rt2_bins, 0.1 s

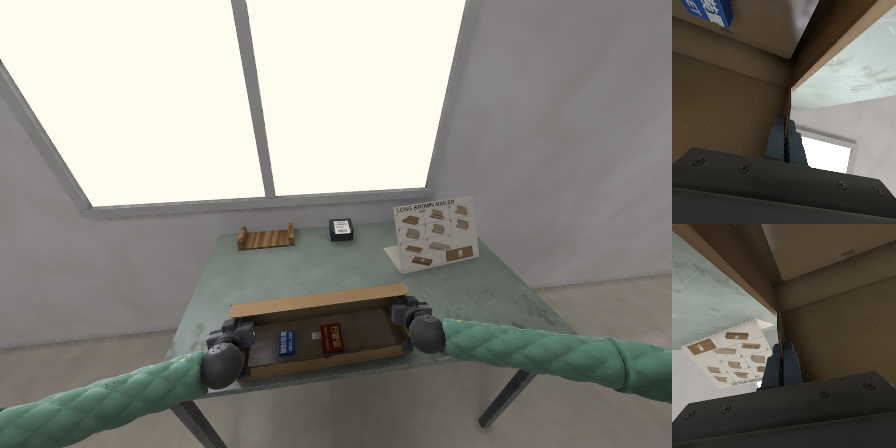R 651 -293 1000, 88 -4 -47, 7 100 5, 2. L 640 214 1000, 88 8 -47, -12 99 -5, 3. Base. Camera 150 -13 1650, 83 -11 -55, -14 -99 0

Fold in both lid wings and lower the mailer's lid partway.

0 124 128 124 126 115 131 255 124 129 123 130 113 125 243 128 128 128
